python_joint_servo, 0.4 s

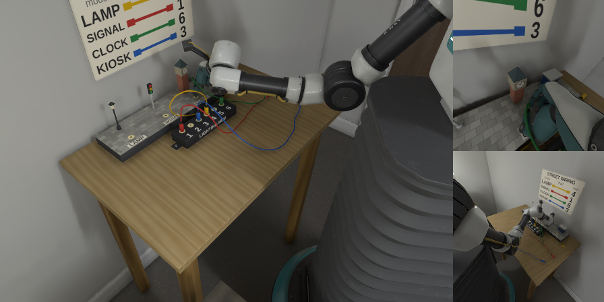R joints 25 5 70 -30 -67 98, 593 -360 51, 46 8 -88, 11 -99 -3, 7, tips 19 31 107, 18 62 108, 7 44 67, -10 42 58, -22 41 52. Torso joints 389. Base. Camera 362 514 633, 11 -72 -69, -99 -14 -1
arm.servo_j([0.438, 0.084, 1.223, -0.532, -1.162, 1.709])
arm.gripper.move(0.007)
arm.move_thumb(0.019, 0.031, 0.107)
arm.move_index(0.018, 0.062, 0.108)
arm.move_middle(0.007, 0.044, 0.067)
arm.move_ring(-0.010, 0.042, 0.058)
arm.move_little(-0.022, 0.041, 0.052)
torso.move(0.389)
base.move(0.000, 0.000, 0.000)

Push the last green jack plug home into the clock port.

arm.servo_j([0.636, 0.051, 0.991, -0.593, -1.404, 1.606])
arm.gripper.move(0.005)
arm.move_thumb(0.018, 0.032, 0.106)
arm.move_middle(0.007, 0.044, 0.073)
arm.move_ring(-0.010, 0.041, 0.063)
arm.move_little(-0.020, 0.038, 0.058)
